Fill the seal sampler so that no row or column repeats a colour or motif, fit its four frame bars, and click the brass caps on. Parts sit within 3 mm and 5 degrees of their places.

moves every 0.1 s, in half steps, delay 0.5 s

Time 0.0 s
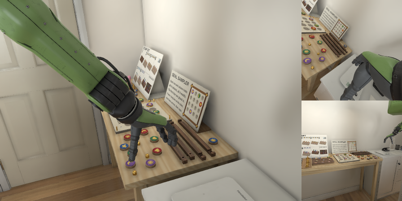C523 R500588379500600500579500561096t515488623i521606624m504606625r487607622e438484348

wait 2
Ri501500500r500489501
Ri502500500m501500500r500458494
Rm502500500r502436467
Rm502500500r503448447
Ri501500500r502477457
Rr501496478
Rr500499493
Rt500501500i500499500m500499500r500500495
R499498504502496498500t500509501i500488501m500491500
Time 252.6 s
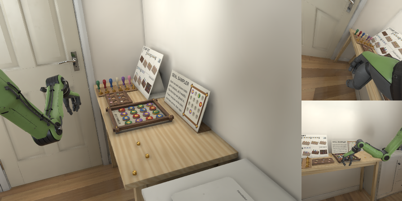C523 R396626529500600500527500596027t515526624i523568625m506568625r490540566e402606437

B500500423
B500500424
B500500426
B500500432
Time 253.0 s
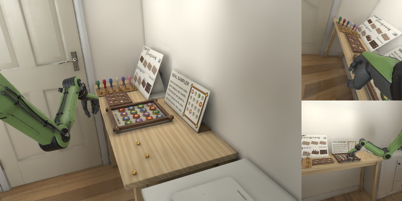C523 R426626515500600500546500589027t515526624i523568625m506568625r490540566e414606424

B500500438
R498498500 B500500446
B500500455
B500500465
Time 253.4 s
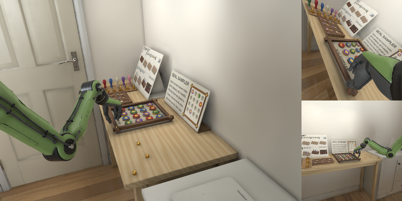C523 R457626493500600500565500576027t515526624i523568625m506568625r490540566e424606406

B500500477
R500500502 B500500489
hold
R498500502
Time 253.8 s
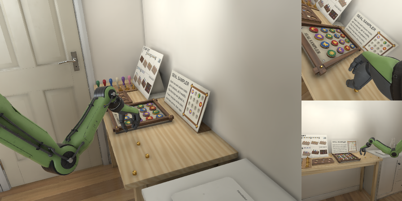C523 R477626471500600500578500563027t515526624i523568625m506568625r490540566e428606393

hold
hold
hold
hold
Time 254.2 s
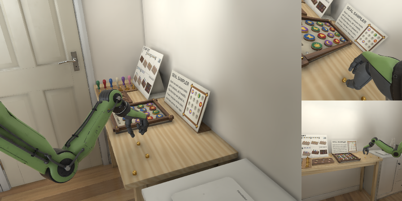C523 R482626463500600500581500558027t515526624i523568625m506568625r490540566e429606389

hold
hold
hold
hold
R500516500
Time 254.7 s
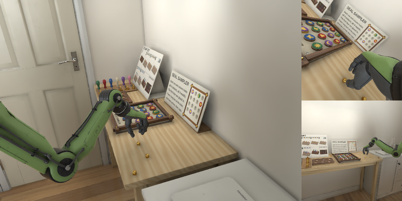C523 R482626463500600500581500558027t515526624i523568625m506568625r490540566e429606389

R500532498
R500540498500498500500
R500540500
R500538500500498500500
R500528500
R500514500
hold
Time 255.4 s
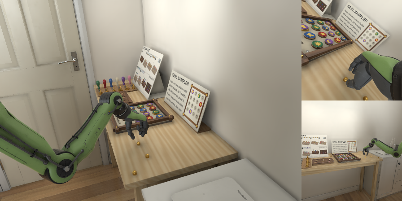C523 R482630463500600500581500558027t515526624i523568625m506568625r490540566e428607388

hold
Rt500505500i500496500m500495500
hold
Ri500495500m500495500
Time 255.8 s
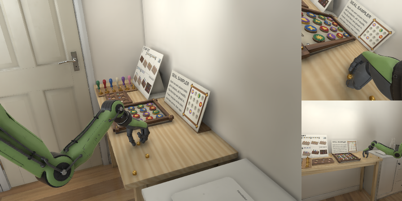C523 R482637463500600500580500560027t515526624i523568625m506568625r490540566e426608387

Rt500505500i500495500m500495500
Ri500495500m500495500
Rt500505500i500495500m500495500
Rt500506500i500495500m500495500
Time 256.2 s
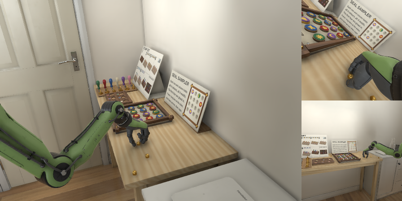C523 R482637463500600500580500560021t515528624i523565625m506564625r490540566e426608387

Rt500506500i500495500m500495500
Rt500502499i500495500m500500499
Rt501506498i500499499m500498498
Rt501512496i499497498m500495497r500500498
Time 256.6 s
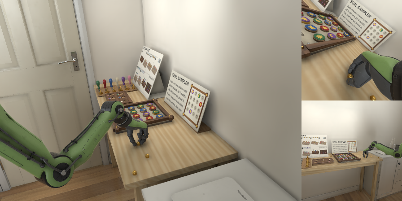C523 R482637463500600500580500560013t515531625i524559625m506559625r490540566e426608387

Rt502517495i499495497m500493497r500500497
R500494500t502518495i498493498m500492497
R500476500r500500497
R495452507500498498500t501515495r500500497
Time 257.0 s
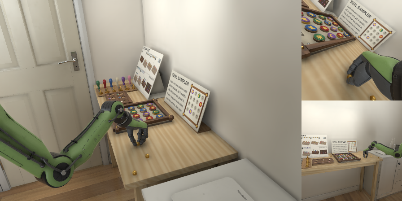C523 R482637463500600500580500560010t515531625i524556626m506557625r490540566e426608387

R484438520500494500500i498492497m499491496
R466444535500486500500r500500497
R451462551500476500500
R443478561500470500500
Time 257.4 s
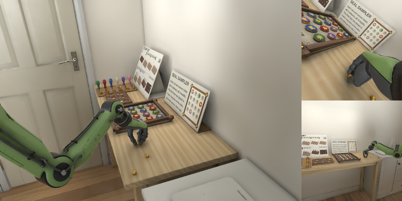C523 R482635463500600500580500559007t515534625i524557626m507557626r490540563e427608387

R439488563500468500500t501516495r500501497
R439494561500468500500
R441496561500470500500
R448496556500474500500r500501499
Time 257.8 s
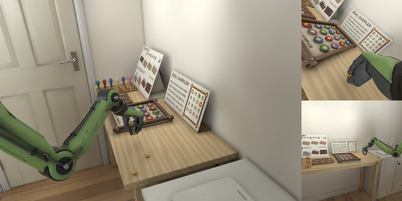C523 R475624470500600500573500568007t515534625i523556625m506556625r490540559e425606395

R458496545500480500500
R471500528502488500500
R486508511
R495514503
